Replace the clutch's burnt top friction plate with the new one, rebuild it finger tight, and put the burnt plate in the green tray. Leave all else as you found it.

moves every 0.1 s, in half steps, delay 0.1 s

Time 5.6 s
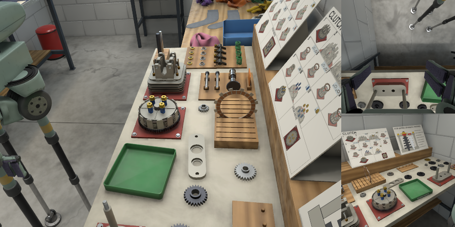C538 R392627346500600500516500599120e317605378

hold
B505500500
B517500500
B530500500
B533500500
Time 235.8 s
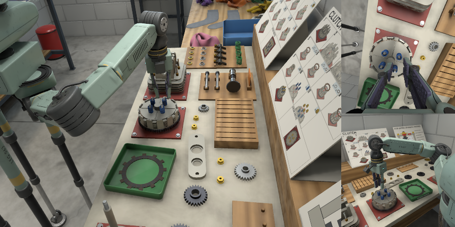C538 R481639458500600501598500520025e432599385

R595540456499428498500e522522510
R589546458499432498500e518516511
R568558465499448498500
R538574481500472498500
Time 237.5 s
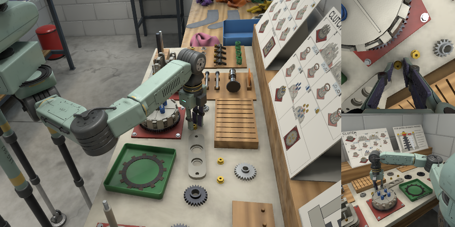C538 R505667448500600500570500571025e440617385

hold
R500500502500500500475
hold
R500500500
hold
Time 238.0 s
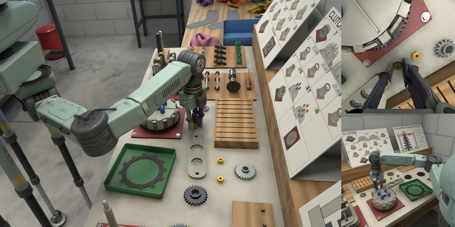C538 R504667448500600500570500571017e440617385

hold
hold
hold
hold
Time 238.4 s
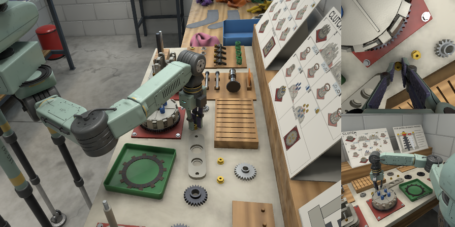C538 R505667448500600500570500571016e440617385

hold
hold
R500484500
R500466500
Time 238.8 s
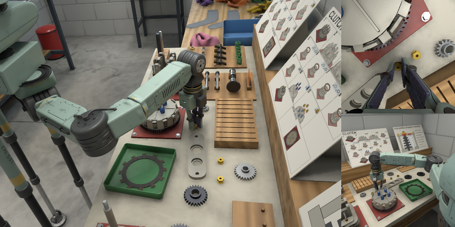C538 R504667448500600500570500571016e440617385

R500446500
R498434500500498500500
R489424503500486500500
R474428504498468500500
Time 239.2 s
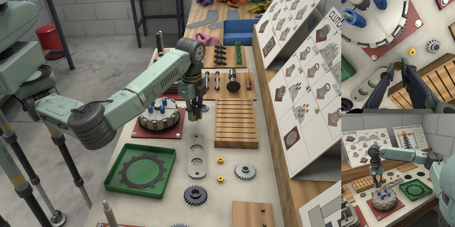C538 R504653448500600501567499574016e439610387

R449442508500438500500e473456491
R427456513500410502500e467468482
R416466514500398502500e468486478
R414472514500394502500e465484477
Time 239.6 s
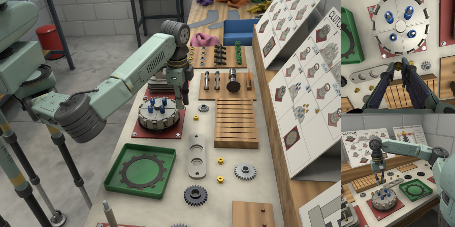C538 R492643450501600500525500597016e435604385

R414472514500392502500e470492478
R414474514500394502500e484512482
R420484513500402502500e480504483
R431494512500412502500e479500485
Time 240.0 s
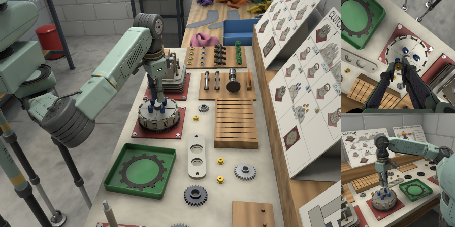C538 R474637453501600500449501586016e429603380

R459510506500448502500e490508489
R485524502501480502500
R498522500
hold
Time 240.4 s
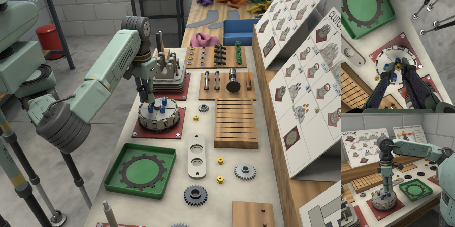C538 R466640454500600500424500565016e426605378

hold
hold
R500506500
R500514500
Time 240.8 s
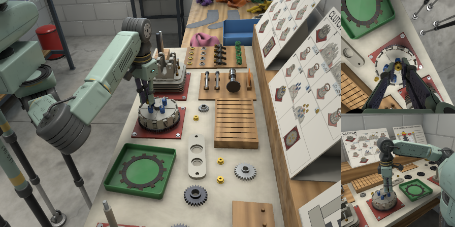C538 R466641454500600500424500565016e426606377

R500516500
R500514498
R500508500
hold
